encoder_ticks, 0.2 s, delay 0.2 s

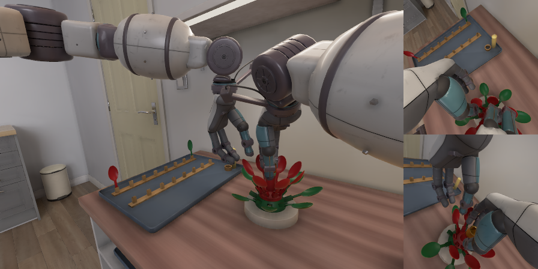R joints 98 27 -69 101 49 -76 43, 784 53 126, 0 1 -100, 91 42 0, 38, tips 21 28 153, 34 87 155, 9 87 155. L joints 132 38 -109 96 92 -82 145, 783 137 146, 5 -49 -87, -5 -87 49, 38, tips 21 -28 153, 34 -86 155, 9 -86 155. Torso joints 416. Base. Camera 348 -147 323, 70 68 -23, 68 -73 -7
3164,2360,1265,3191,2602,1185,2534,38,21,28,153,34,87,155,9,87,155,3554,2481,806,3136,3093,1111,3703,38,21,-28,153,34,-86,155,9,-86,155,416,0,0,2048

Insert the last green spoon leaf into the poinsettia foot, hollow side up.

3165,2359,1266,3191,2603,1184,2534,38,21,29,153,34,87,155,9,88,154,3592,2502,782,3076,3078,1039,3619,37,21,-28,153,34,-87,155,9,-87,155,414,0,0,2048
